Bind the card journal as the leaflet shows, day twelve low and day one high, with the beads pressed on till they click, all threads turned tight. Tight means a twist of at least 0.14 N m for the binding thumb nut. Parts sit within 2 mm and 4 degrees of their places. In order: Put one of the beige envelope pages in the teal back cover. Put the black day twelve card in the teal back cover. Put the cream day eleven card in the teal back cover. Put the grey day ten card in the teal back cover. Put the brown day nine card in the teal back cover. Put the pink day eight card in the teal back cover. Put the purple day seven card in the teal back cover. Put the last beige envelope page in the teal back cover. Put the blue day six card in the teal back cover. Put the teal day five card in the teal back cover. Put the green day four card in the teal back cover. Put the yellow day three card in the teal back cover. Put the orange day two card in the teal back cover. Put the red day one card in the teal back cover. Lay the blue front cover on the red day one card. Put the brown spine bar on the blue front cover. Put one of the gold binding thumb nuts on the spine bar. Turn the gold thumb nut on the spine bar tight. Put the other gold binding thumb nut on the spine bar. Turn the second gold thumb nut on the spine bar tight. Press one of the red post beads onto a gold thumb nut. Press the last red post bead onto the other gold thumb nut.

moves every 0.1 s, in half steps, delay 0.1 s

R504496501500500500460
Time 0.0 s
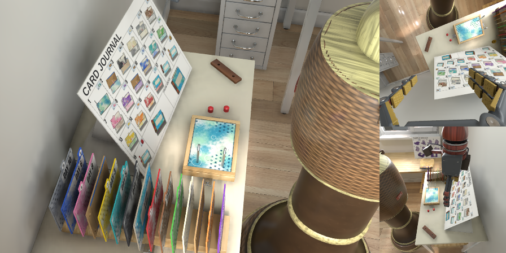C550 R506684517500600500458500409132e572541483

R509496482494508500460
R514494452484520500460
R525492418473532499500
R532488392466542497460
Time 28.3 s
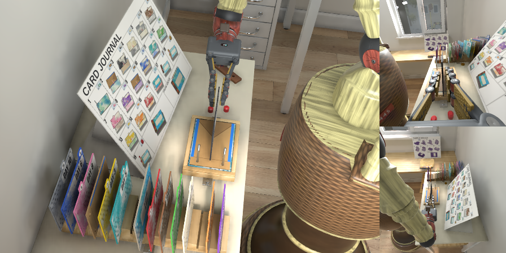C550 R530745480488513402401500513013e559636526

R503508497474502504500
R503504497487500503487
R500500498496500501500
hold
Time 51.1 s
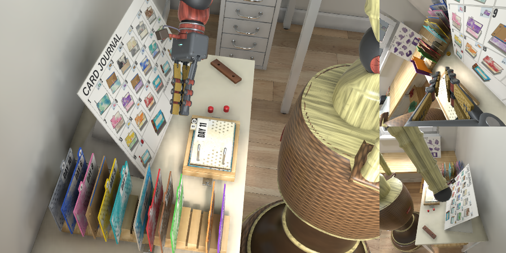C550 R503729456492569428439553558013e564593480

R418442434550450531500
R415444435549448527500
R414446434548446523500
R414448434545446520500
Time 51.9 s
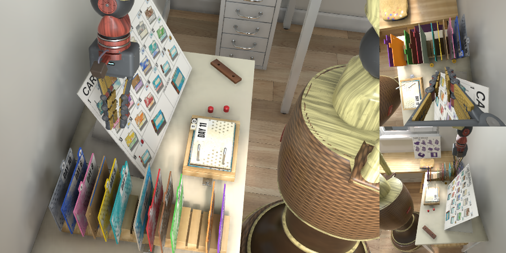C550 R467711428500598481401503515013e556592451

R406516465
R420524475500500502500
R449524483
R474518489
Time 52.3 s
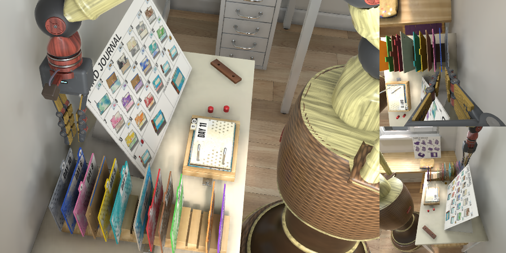C550 R447715420501599483401503513013e542604446

R493508496
hold
hold
hold
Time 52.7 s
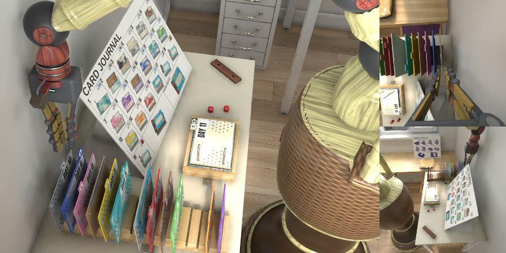C550 R445717419500599483401502513013e540605446

hold
hold
hold
R505496503
hold
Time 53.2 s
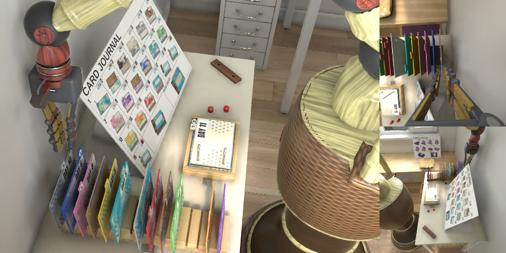C550 R445717419500598483401502513013e540605446

hold
hold
R506510500
R511526499
R511540497
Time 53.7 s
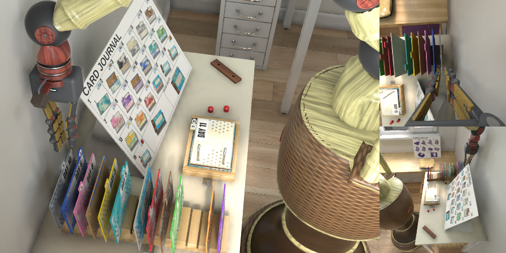C550 R445719419500598483401502513013e540606446

R505540495
R503530495
R503516497
hold
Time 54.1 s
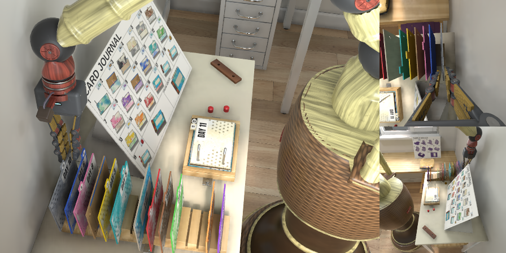C550 R446727418500598483401502513013e538609445

hold
hold
R501498502500500500487
R502498500
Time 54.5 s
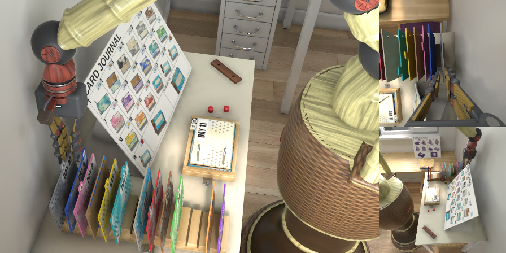C550 R446727418500598483401502513013e538609445

hold
R504494501
hold
hold
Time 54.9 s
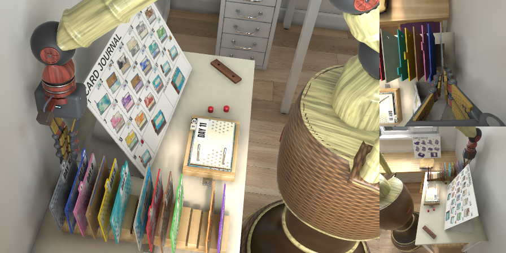C550 R446727418500598483401502513003e538609445

hold
hold
R502496500500500502500
hold
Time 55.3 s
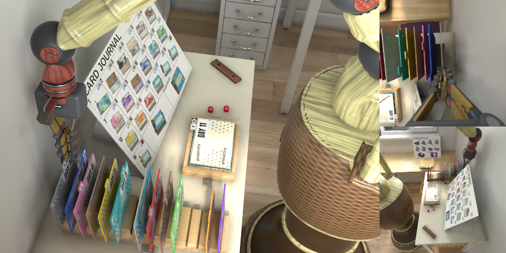C550 R446727418500598483401502513002e538609445

hold
R500472506
R501444511
R502408515
